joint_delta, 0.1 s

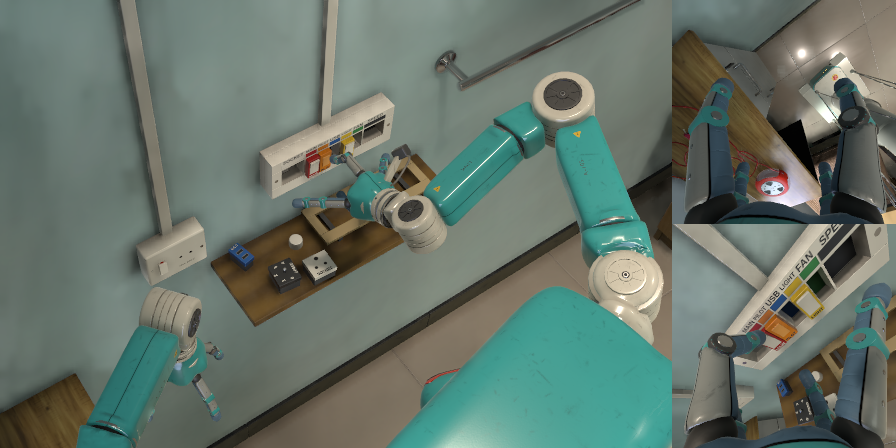R joints 83 61 -90 128 19 -87 -69, 533 -235 211, 90 -15 -41, -40 11 -91, 56, tips 0 -35 123, 94 0 111, 0 35 124, -92 0 112. L joints 78 47 -74 95 -93 85 -27, 476 175 109, 0 0 -100, 0 -100 0, 126, tips 0 73 123, 73 0 123, 0 -73 123, -73 0 123. Torso joints 509. Base. Camera -76 517 1431, 37 -45 -81, -73 -68 5

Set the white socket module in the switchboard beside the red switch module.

R502484531473660550470501t500501500i502500498m500500499r497500497 B500500500
